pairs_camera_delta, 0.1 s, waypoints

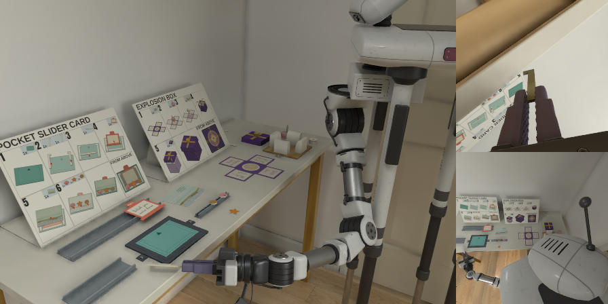R -98 275 983, -100 -3 3, -3 6 -100, 9. Base. Camera 1451, 1 -93 -38

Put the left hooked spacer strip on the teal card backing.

rotation rx=+16.5 ry=+1.0 rz=-0.5 grip=-2 | base forward=+0 left=+0 turn_left=+0.0
